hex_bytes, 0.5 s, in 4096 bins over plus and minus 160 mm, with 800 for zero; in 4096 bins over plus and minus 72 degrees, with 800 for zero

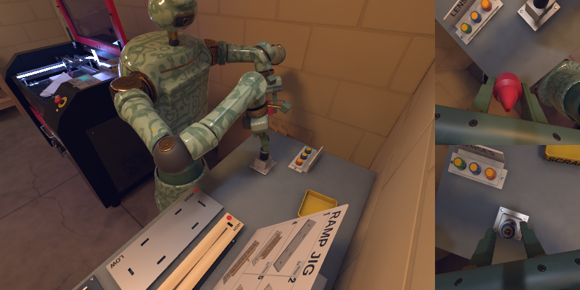R 146 463 556, 29 96 -4, -16 1 -99, 40. L 184 442 730, 17 96 -23, -97 20 11, 40. Base. Camera 576, -3 64 77, 100 4 0

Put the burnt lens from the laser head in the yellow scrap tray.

7DA7FF87B800800800A22800800800800800800FF1800800800
